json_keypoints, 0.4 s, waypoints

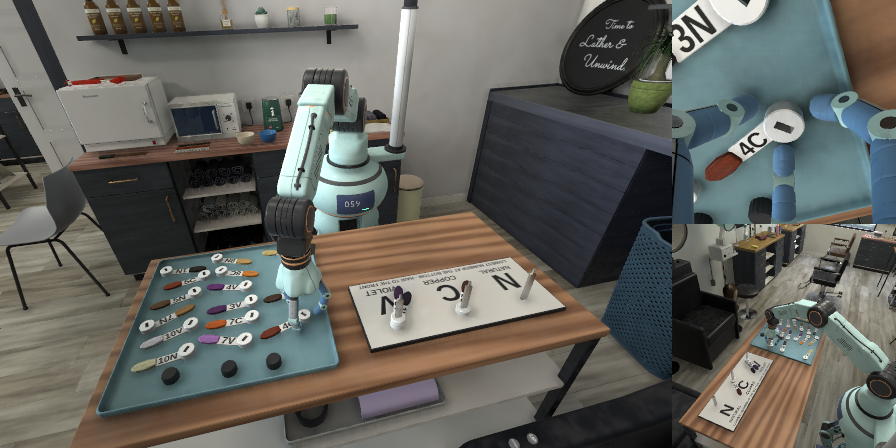R 593 -261 21, 0 0 -100, 81 58 0, 44, tips 0 -30 146, 26 15 147, -26 15 146. Base. Camera 1097 -277 567, -83 16 -53, 21 98 -3
{"arm": {"points": [592.9, -261.7, 140.5, 567.1, -280.0, 20.5, 619.0, -242.7, 20.6], "thumb": [0.0, -29.9, 146.3], "index": [26.0, 15.2, 146.6], "middle": [-25.8, 15.0, 146.3]}, "base": [0.0, 0.0, 0.000]}

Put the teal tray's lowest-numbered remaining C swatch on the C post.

{"arm": {"points": [592.8, -261.8, 140.6, 573.0, -275.8, 20.5, 613.1, -247.0, 20.7], "thumb": [0.0, -22.7, 146.3], "index": [18.1, 11.1, 146.7], "middle": [-19.1, 11.6, 146.3]}, "base": [-0.2, -0.1, 0.000]}
